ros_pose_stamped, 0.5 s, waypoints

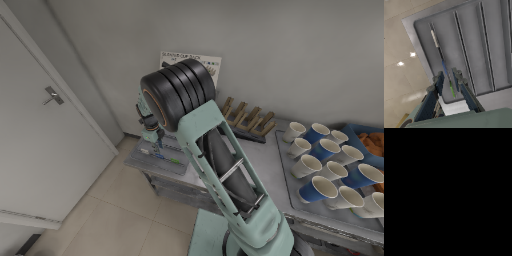R 336 456 962, 1 1 -100, 100 -7 1, 27. Base. Head 17 47. Camera -4 159 1569, 65 20 -73, 29 -96 0
pose: {position: {x: 0.3356, y: 0.4562, z: 0.9622}, orientation: {x: -0.731, y: -0.682, z: -0.006, w: 0.001}}
gripper: {position: 0.0270}
base: {forward: 0.0000, left: 0.0000, turn_left: 0.000}
head: {pan: 0.297, tilt: 0.819}

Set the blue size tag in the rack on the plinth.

pose: {position: {x: 0.3264, y: 0.4642, z: 0.9578}, orientation: {x: -0.717, y: -0.697, z: -0.002, w: 0.000}}
base: {forward: -0.0002, left: 0.0001, turn_left: 0.000}
